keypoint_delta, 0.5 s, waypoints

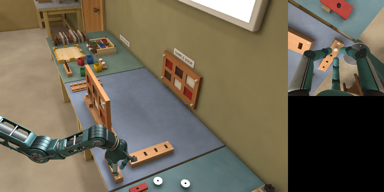R -83 866 677, 1 100 0, -89 1 -45, 26, tips 0 -21 152, 18 11 153, -18 11 153. Base. Camera 939, 2 57 82, 100 -4 0

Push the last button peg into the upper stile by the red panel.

R502525501499501498499500498t500500500i500500500m500500500 B500500500
